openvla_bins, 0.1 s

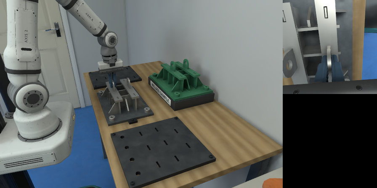R -140 -46 973, 4 88 48, -94 20 -29, 6. Base. Camera 527, -3 -88 -48

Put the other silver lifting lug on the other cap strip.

128 128 128 128 128 128 0 128 128 128
